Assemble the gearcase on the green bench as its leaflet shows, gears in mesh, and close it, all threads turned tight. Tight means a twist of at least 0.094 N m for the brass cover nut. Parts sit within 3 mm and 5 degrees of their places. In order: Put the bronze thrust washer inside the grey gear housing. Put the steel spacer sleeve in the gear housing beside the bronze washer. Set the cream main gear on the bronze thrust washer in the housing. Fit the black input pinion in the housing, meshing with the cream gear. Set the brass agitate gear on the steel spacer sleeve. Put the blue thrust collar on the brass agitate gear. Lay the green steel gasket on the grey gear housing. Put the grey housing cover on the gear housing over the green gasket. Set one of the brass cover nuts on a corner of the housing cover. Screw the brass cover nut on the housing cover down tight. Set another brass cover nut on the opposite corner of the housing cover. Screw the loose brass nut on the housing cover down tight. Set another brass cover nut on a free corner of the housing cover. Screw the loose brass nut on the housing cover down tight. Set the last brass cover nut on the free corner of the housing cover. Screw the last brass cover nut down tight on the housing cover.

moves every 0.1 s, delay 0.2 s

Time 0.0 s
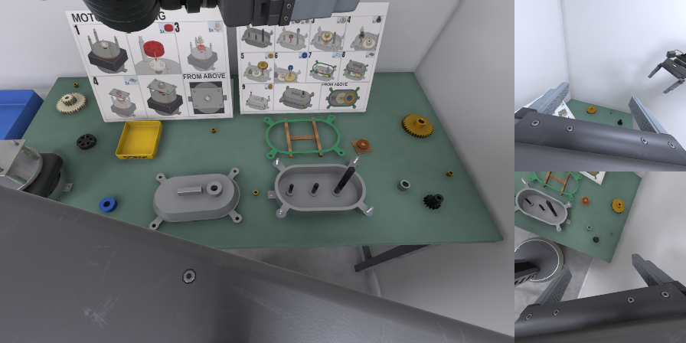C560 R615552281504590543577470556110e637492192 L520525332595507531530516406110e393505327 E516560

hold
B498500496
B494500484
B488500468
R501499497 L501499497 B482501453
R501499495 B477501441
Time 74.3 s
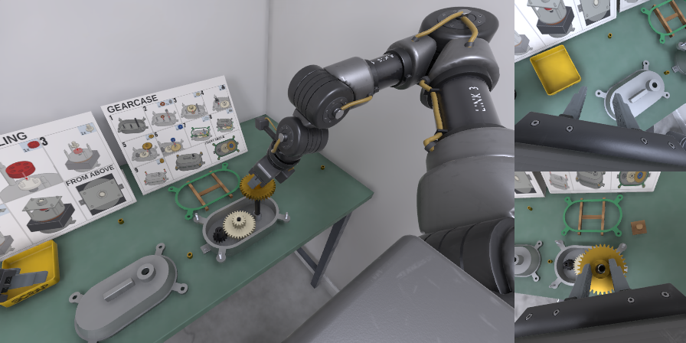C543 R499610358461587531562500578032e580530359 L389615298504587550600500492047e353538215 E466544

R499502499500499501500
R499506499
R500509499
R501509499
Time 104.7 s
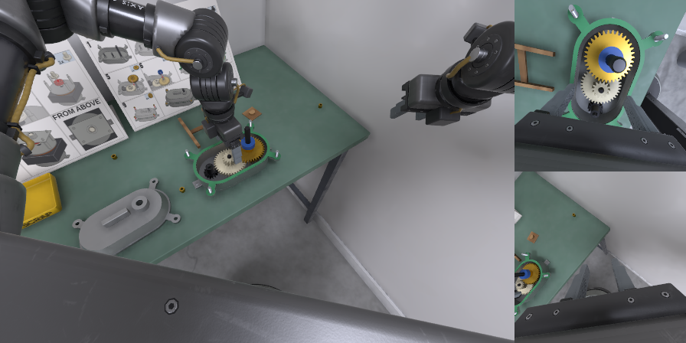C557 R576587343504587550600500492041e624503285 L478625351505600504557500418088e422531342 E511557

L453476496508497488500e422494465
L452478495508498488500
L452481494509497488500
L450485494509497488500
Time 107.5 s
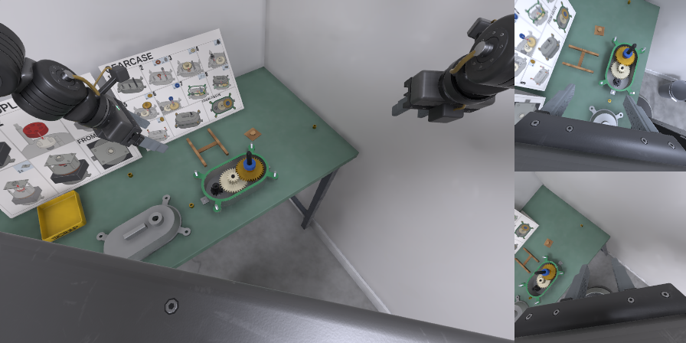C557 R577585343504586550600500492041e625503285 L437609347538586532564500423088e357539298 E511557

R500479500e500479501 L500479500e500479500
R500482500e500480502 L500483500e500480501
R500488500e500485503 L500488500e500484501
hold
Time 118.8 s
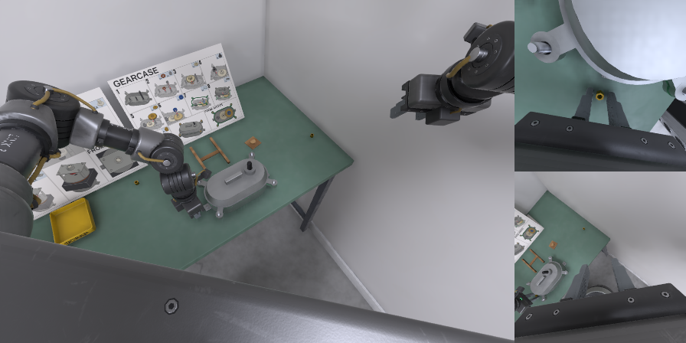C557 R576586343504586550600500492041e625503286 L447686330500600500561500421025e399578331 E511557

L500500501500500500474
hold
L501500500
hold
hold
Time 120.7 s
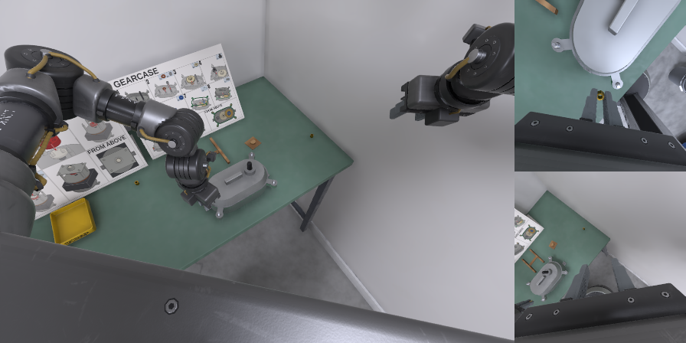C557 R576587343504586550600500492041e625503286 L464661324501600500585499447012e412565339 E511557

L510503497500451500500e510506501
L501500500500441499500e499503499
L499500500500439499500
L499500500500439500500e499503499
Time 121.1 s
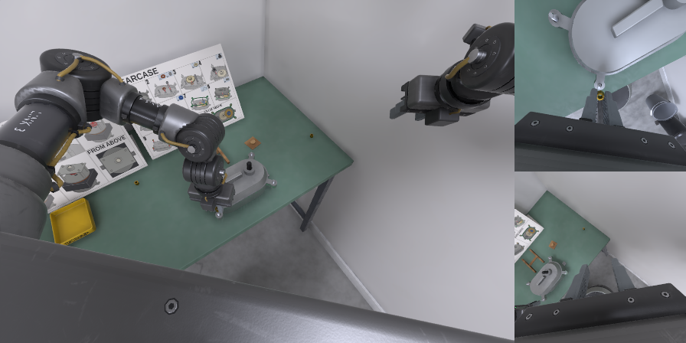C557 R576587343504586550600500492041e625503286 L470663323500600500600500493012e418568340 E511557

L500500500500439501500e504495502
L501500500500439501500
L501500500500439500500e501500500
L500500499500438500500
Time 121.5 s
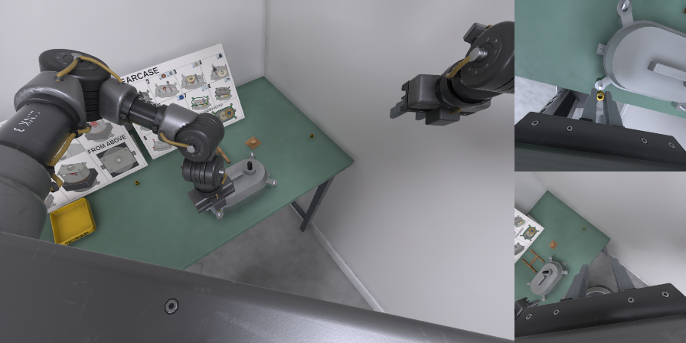C557 R577587343504586550600500492041e625503286 L470663323500600500574500568012e419568340 E511557

L499499500500438500500
L499500500500439500500e501497501
L499500500500439500500e503493502
L500500500500439500500
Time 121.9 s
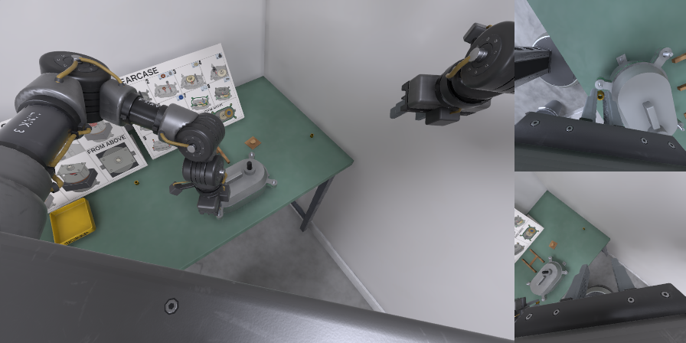C557 R577586343504586550600500492041e625503286 L470662323500600500500500600012e418569340 E511557

L501499499500443500500e499501500
L500500499500462500500
L500500500500483500500
hold
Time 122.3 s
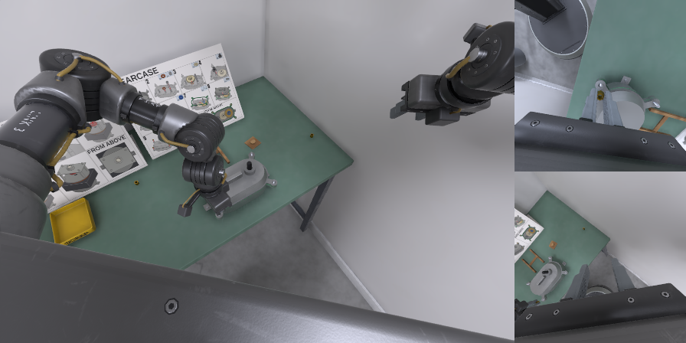C557 R576587343504586550600500492041e625503286 L470662323500600500426499568012e418568340 E511557

hold
hold
L500508500
L499517500
L498519500
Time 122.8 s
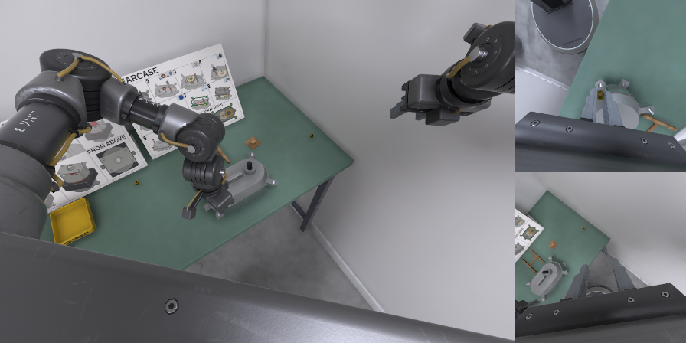C557 R577586343504586550600500492041e625503286 L470662323500600500424500565012e419568340 E511557

L498515500
L499511500
L500509499
L501505500
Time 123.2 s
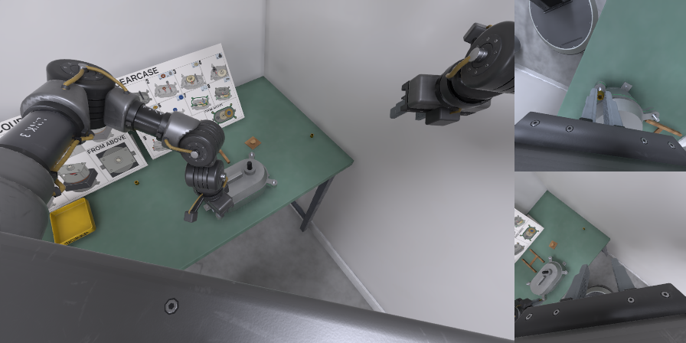C557 R577586343504586550600500492041e625503285 L470668323500600500424500565012e418573339 E511557

hold
hold
hold
L500502500500522499500
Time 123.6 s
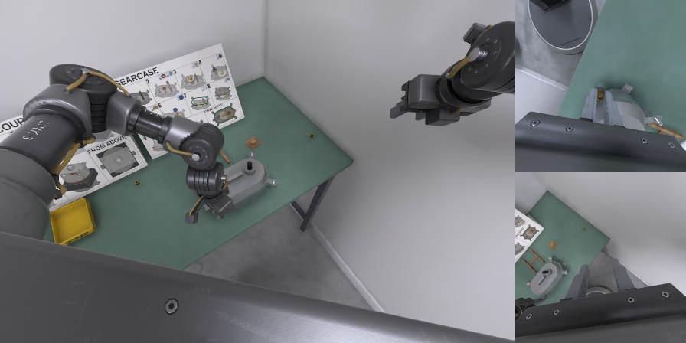C557 R577586343504586550600500492041e625503286 L470670323500600500424500566012e418574339 E511557

L500502500500544499500e502496501
L500502500500559499500
L501502500500560500500e507493503
L501502500500560500500
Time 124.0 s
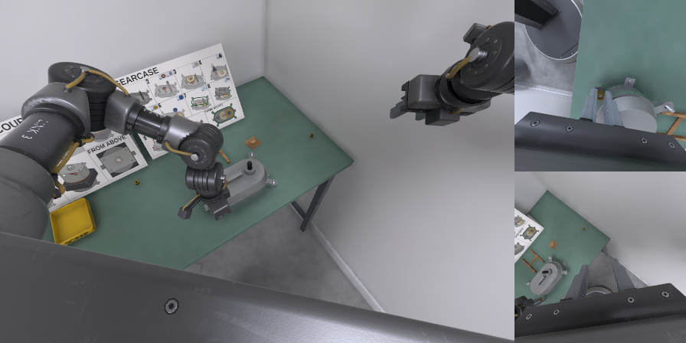C557 R577587343504586550600500492041e625503286 L470670323500600500453500588012e418573339 E511557

L501502499500561500500e507493503
L501502499500561500500
L501502499500560500500e507493503
L501502499500560500500
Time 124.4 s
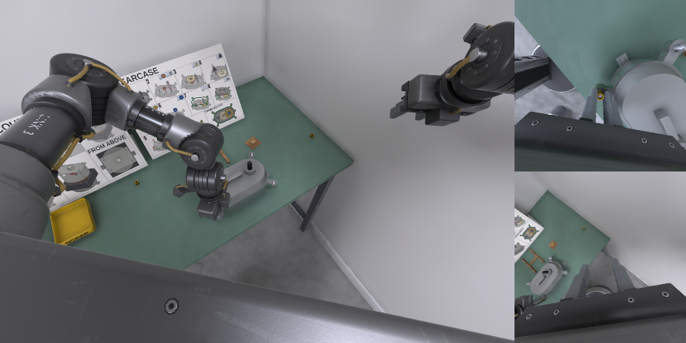C557 R577587343504586550600500492041e625503286 L470670323500600500531500595012e420570340 E511557

L500502499500561500500e507492503
L500502499500560500500
L500502499500561500500
L500502499500560500500e501501500
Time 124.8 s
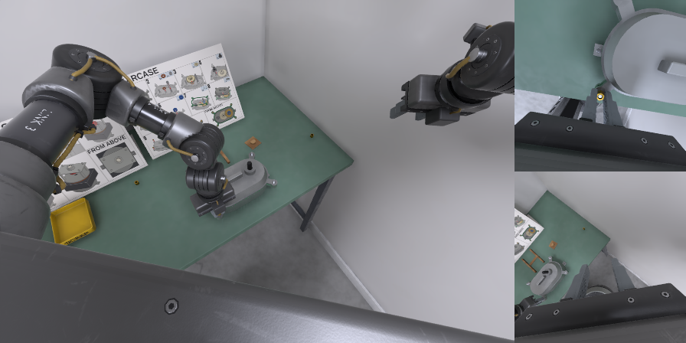C557 R577587343504586550600500492041e625503286 L470670323500600500590500544012e422567341 E511557

L500502499500560500500
L500502499499561500500
L500502499499561500500
L500502499500560500500e498504499
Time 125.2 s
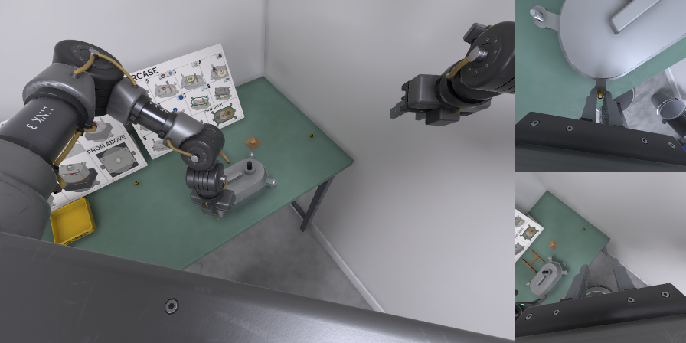C557 R576586343504586550600500492041e625503286 L470670323500600500594500465012e423566342 E511557

L500502499500560500500
L500502499500561500500
L499502499500561500500e499503499
L499502499499561500500
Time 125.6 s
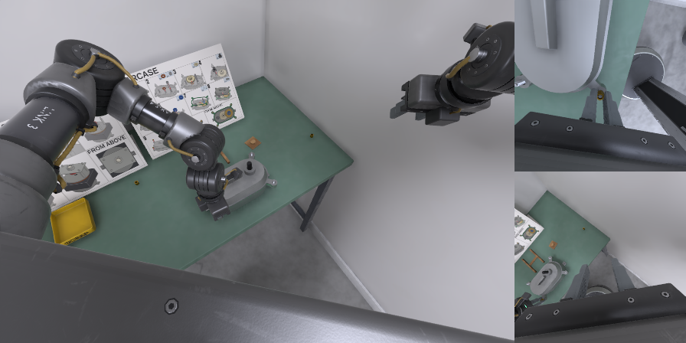C557 R576587343504586550600500492041e625503286 L470671323500600500540500408012e424566342 E511557

L499502499499560500500
L499502499500560500500e502498501
L499502500500561500500e498504499
L500501500500561500500
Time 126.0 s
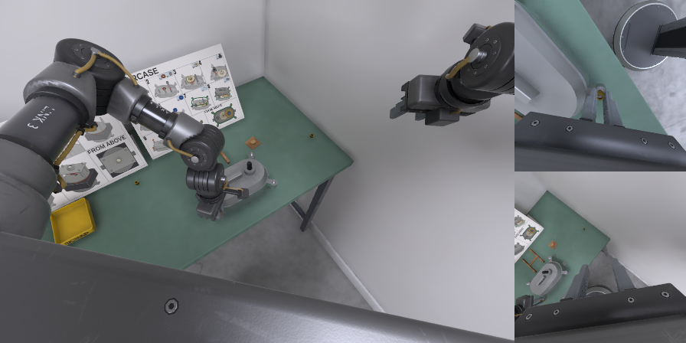C557 R576587343504586550600500492041e625503286 L470671323500600500462500408012e424565342 E511557

L500501500500557500500
L500501500500538500500
L500501500500517501500
hold
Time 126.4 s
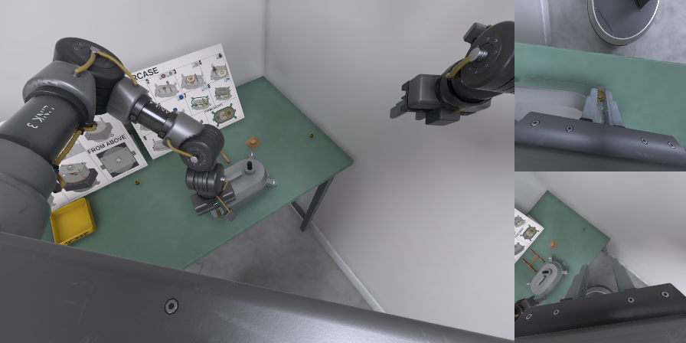C557 R577586343504586550600500492041e625503286 L470671323500600500408501461012e424565342 E511557

hold
hold
L500501500500500500510
L500501500500500500507
hold
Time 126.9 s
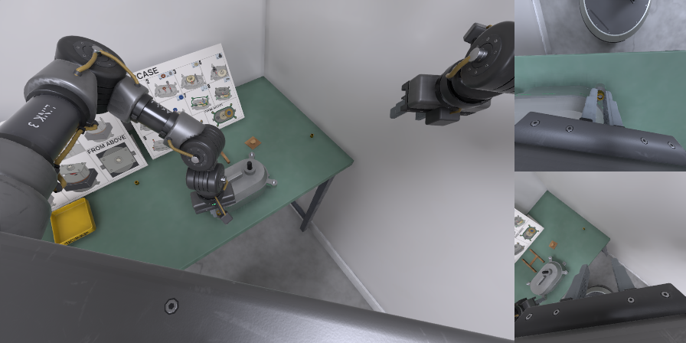C557 R577586343504586550600500492041e625503286 L470671323500600500405500468012e425565342 E511557

hold
L500500500500488500500
L500500500500467500500
L500500500500449500500
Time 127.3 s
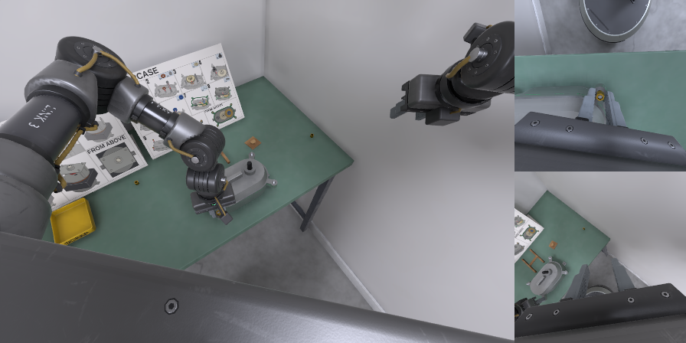C557 R577587343504586550600500492041e625503285 L470671323500600500406500467019e425565342 E511557

L499500500500441500500
L499500500500440500500
L500500500500441500500
L500500499500441500500e496508497
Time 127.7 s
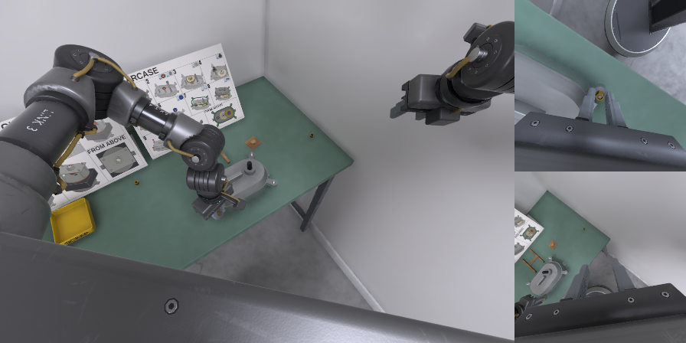C557 R576586343504586550600500492041e625503286 L470671323500600500447500415019e423568341 E511557

L500500499500441500500
L500500500500441500500
L500500500500440500500e497507497
L500500500500440500500
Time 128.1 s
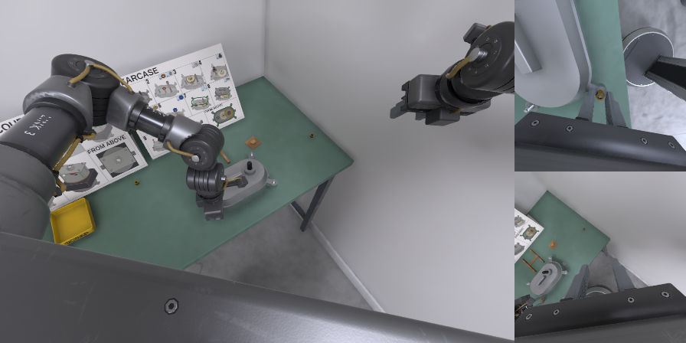C557 R577587343504586550600500492041e625503286 L470671323500600500524500403019e420571340 E511557

L500500499500441500500
L500500499500441500500
L500500500500440501500
L500500500500440501500e498504499
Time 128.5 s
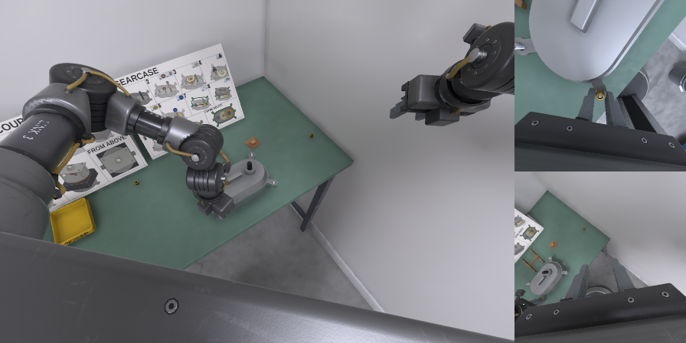C557 R577587343504586550600500492041e625503286 L470671322500600500586500450019e418574339 E511557

L500500500500440500500
L500500500500441500500
L500500500500441500500
L500500500500440500500e500502499
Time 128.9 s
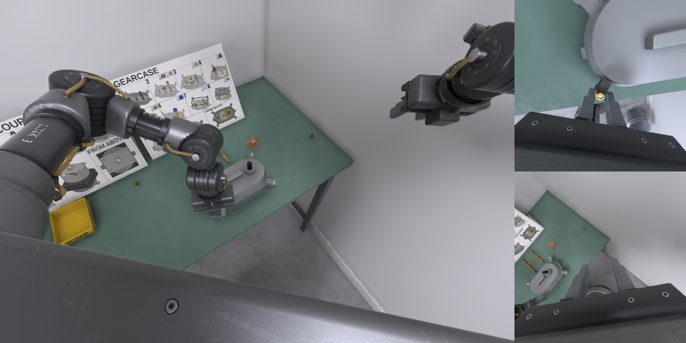C557 R576587343504586550600500492041e625503286 L470671323500600500593500537019e416577337 E511557

L500500500500441500500e503495502
L500500500500440500500
L501500500500440500500
L500500499500440500500e499505498
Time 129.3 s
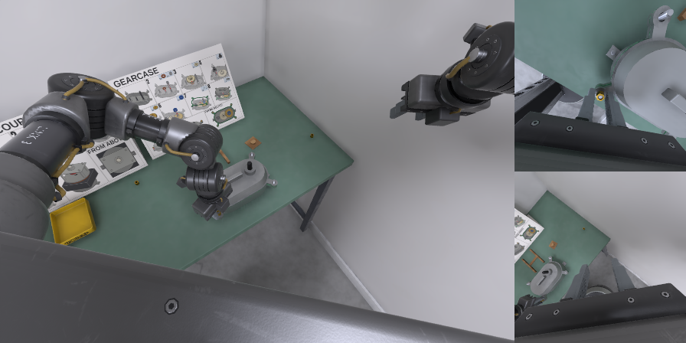C557 R577587343504586550600500492041e625503286 L470671323501600500547500588019e416577337 E511557

L500500500500441500500e503496502
L500500500499440500500
L500499500499440500500e501500500
L500500499500452500500
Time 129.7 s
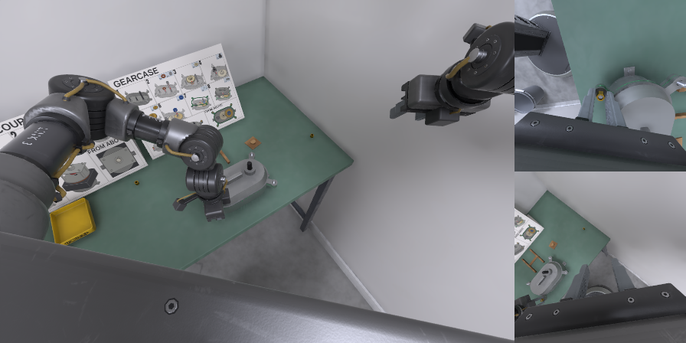C557 R577587343504586550600500492041e625503286 L470671323500600501469500595019e416578337 E511557

L500500500500474500500
L500500500500491500500
hold
hold
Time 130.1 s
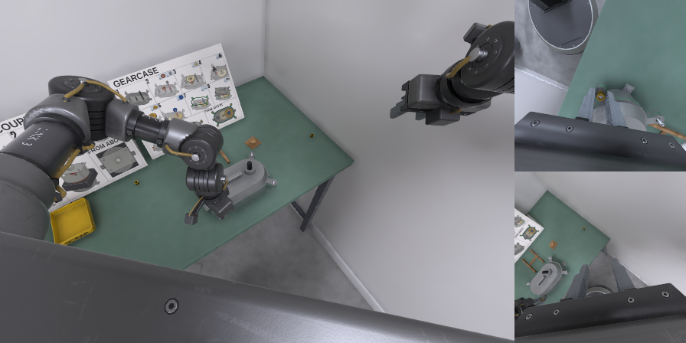C557 R576586343504586550600500492041e625503286 L470671323500600500425500566019e416578337 E511557

L500500500500501500481
hold
hold
hold
L500500500500504500500
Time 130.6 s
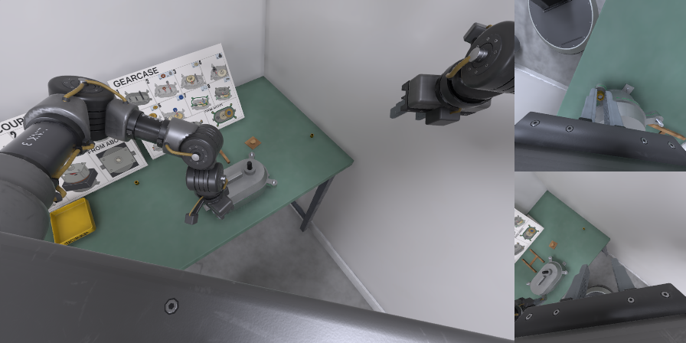C557 R577586343504586550600500492041e625503286 L470671323500600500425500566012e416578337 E511557

L500500500500522500500
L500500500500543500500
L500500500500556500500e504492503
L500500499500559500500
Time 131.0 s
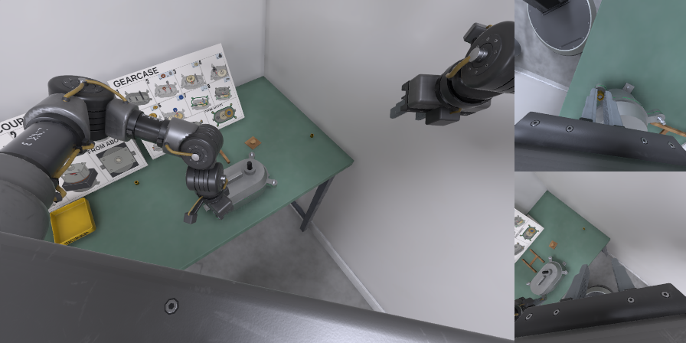C557 R577586343504586550600500492041e625503286 L470671323500600500432500573012e416578337 E511557

L500500499500560500500
L500500499500559500500
L500500499500560500500e505491504
L500500499500560500500
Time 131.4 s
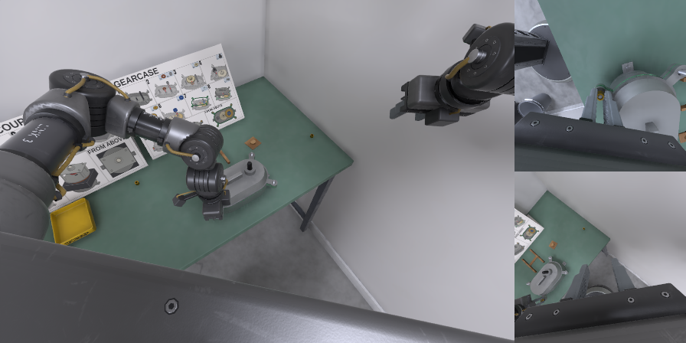C557 R577587343504586550600500492041e625503286 L470671323500600500502500600012e417576338 E511557

L500500499500560500500
L500500499500560500500
L500500499500559500500e505491504
L500500499500559500500
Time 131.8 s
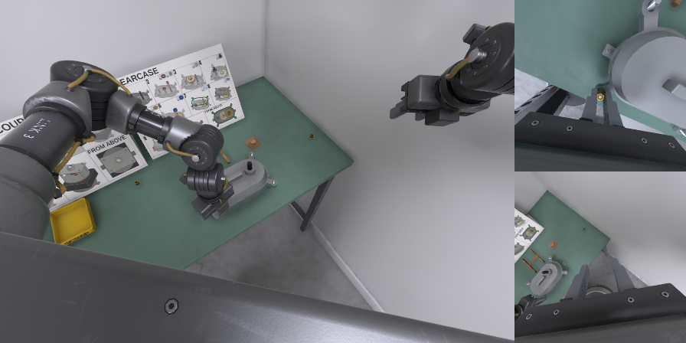C557 R577587343504586550600500492041e625503286 L470671323500600500574500568012e419573339 E511557

L500500499500560500500
L500500499500560500500
L500500499500560500500e506491503
L500500499499560500500
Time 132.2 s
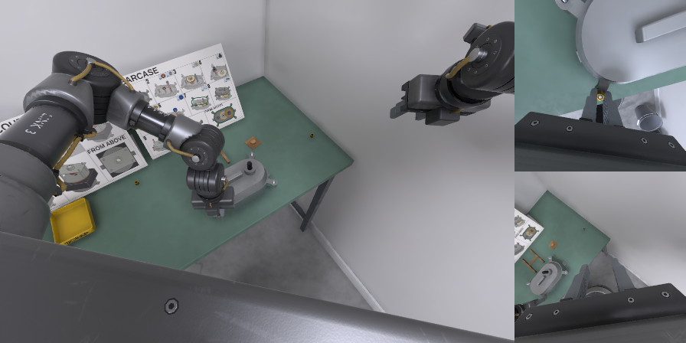C557 R576587343504586550600500492041e625503285 L470671323500600500600500494012e421570341 E511557

L500500499499559500500
L500500499500559500500
L500500499500560500500e500501500
L500500499500560500500
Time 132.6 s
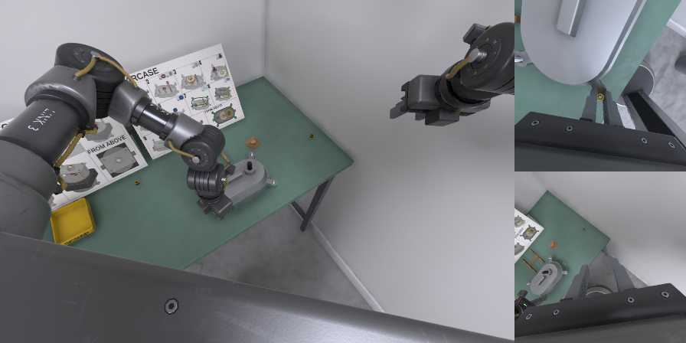C557 R577587343504586550600500492041e625503286 L470671323500600500565500424012e424567342 E511557

L500500499500560500500
L500500499499560500500e499500500
L500500499499560500500
L500500499500559500500
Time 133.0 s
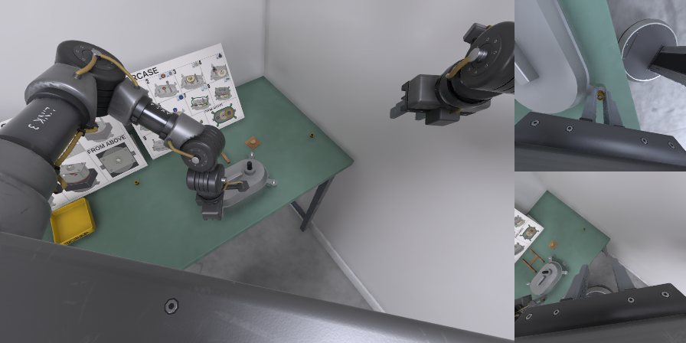C557 R577587343504587550600500492041e625503285 L470671323500600500490500401012e424566342 E511557

L500500499500559500500
L500500500500556500500
L500500500500538500500
hold
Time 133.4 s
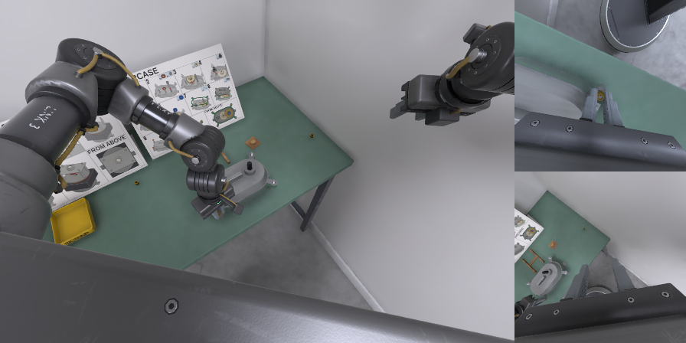C557 R577587343504586550600500492041e625503286 L470671323500600501421500438012e425565342 E511557

L500500500500503500500
hold
hold
L500500500500500500510
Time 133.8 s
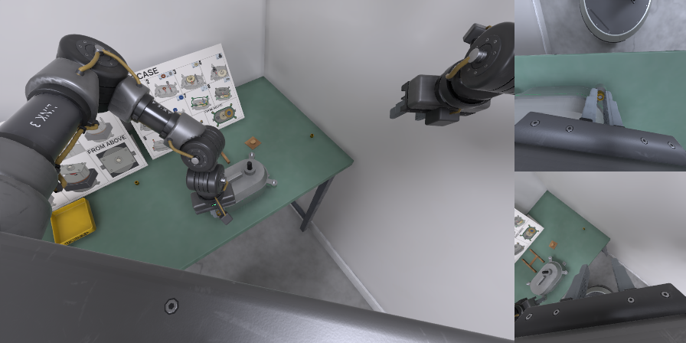C557 R577587343504586550600500492041e625503286 L470671323500600501405500467012e426564342 E511557

L500500500500500500507
hold
hold
L500500500500488500500
L500500499500467500500
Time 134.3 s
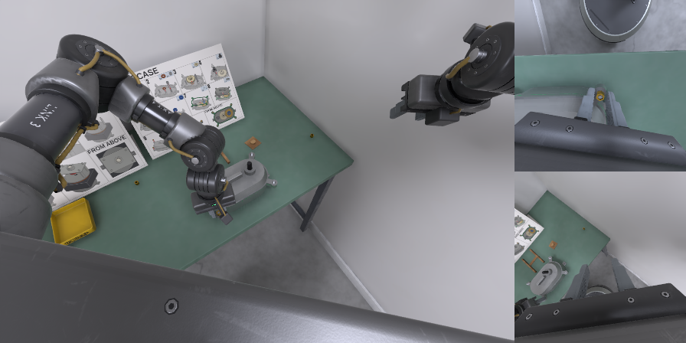C557 R577587343504586550600500492041e625503286 L470671323500600500405500468019e426564342 E511557

L499500499500449500500
L500500500500441500500
L500500500500440500500
L500500500500440500500e495507498
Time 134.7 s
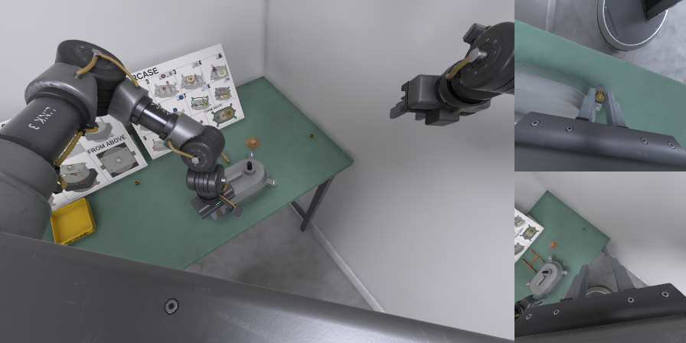C557 R576587343504586550600500492041e625503286 L470671323500600500430500428019e424566342 E511557

L500500500500440500500
L500500499500441500500
L500500500500440500500
L500500500500440500500
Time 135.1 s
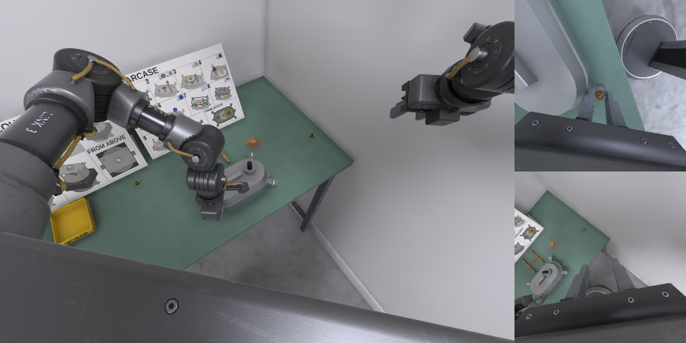C557 R576586343504586550600500492041e625503286 L470671323500600500504500400019e422569341 E511557

L500500500500441500500e496505498
L500500500500441500500
L500500500500441500500
L500500499500440501500
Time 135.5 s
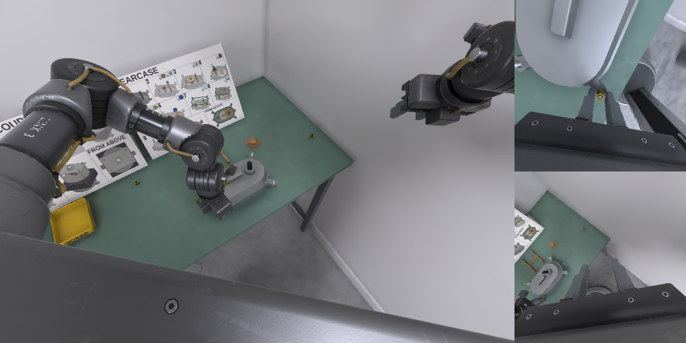C557 R577586343504586550600500492041e625503286 L470671323500600500575500433019e419572340 E511557

L500500500500440501500
L500500500500439500500
L500500500500440500500e496506497
L500500500500440500500
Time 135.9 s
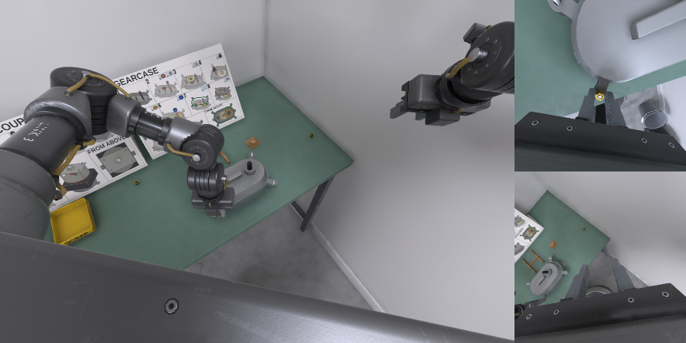C557 R577587343504586550600500492041e625503286 L470671323500600500600500508019e418575338 E511557

L500500500500441500500
L500500499500441500500
L501499500500441500500e502497502
L500500500500440501500e504494504
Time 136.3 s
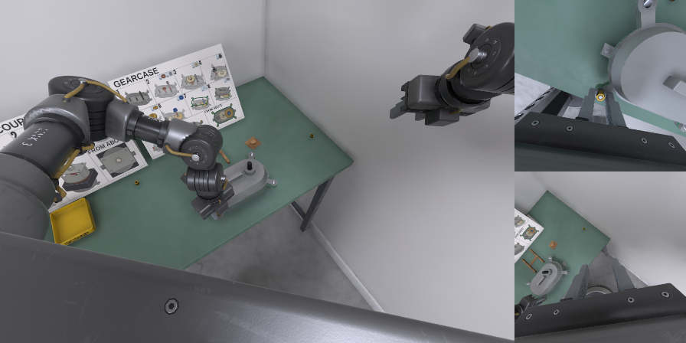C557 R577587343504586550600500492041e625503286 L470672323501600500563500578019e416578337 E511557

L500500500500441501500
L500500499500441500500
L500500500500440500500e500498501
L499500500500440500500e502493503
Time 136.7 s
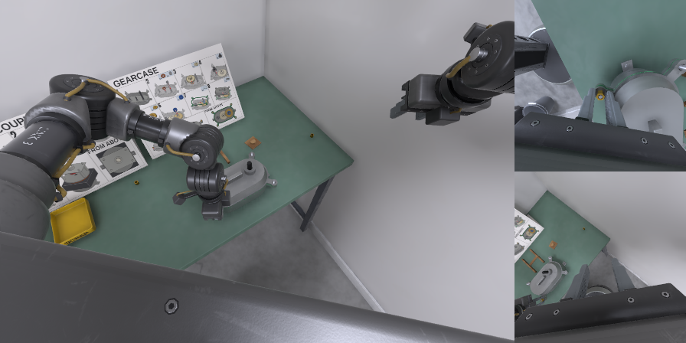C557 R576586343504586550600500492041e625503285 L470671322500600500488500599019e416578337 E511557

L500500500500452500500
L500500499500474500500
hold
hold
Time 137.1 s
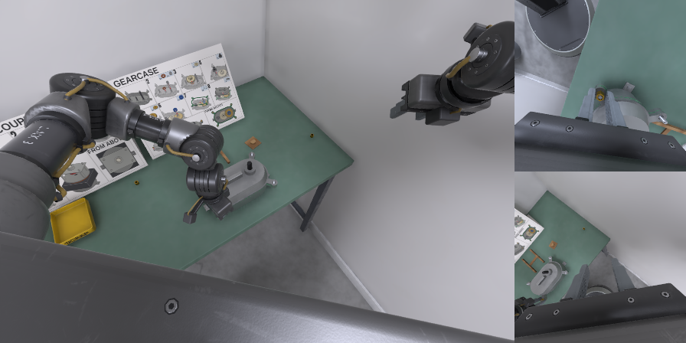C557 R577586343504586550600500492041e625503286 L470671323500600500426500568019e417577337 E511557

hold
L500500500500500500481
hold
hold
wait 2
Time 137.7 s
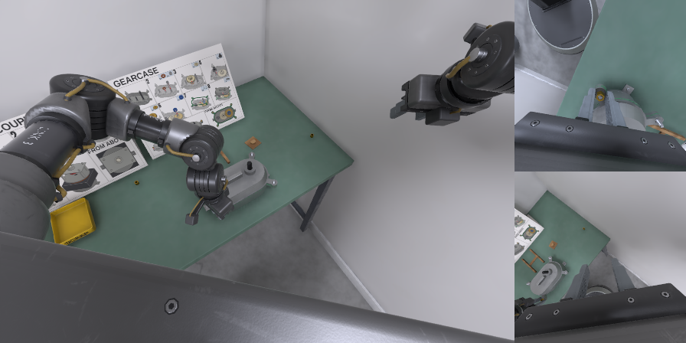C557 R577587343504586550600500492041e625503286 L470671323500600500424500565018e417578337 E511557

hold
L500500500500512500500
L500500500500534500500
L500500500500551500500e503493503
L501500500500558500500
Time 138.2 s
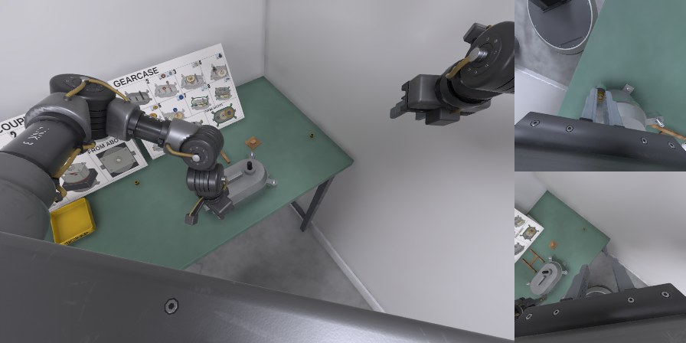C557 R577587343504586550600500492041e625503286 L470671323500600500427500569012e417578337 E511557

L501500500500559500500
L501500499500559500500e504493503
L501500499500560500500
L501500499500560500500
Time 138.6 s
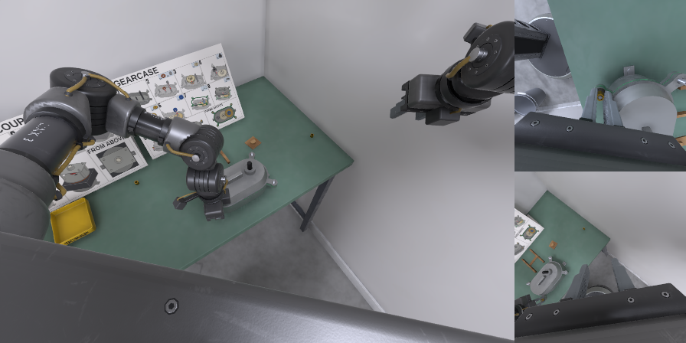C557 R577586343504586550600500492041e625503286 L470671323500600500492500600012e418575338 E511557

L501500499500560500500e505490504
L500500499500560500500
L500500499500559500500
L500500499499559500500
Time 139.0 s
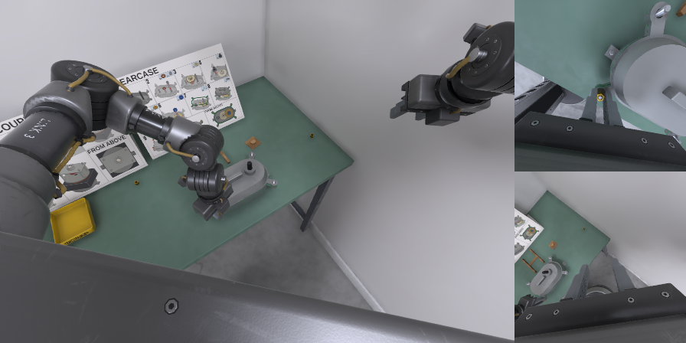C557 R577587343504586550600500492041e625503285 L470672323500600500567500575012e419572339 E511557

L500500499499560500500
L500500499500560500500e507492503
L500500499500559500500
L500500499500560500500
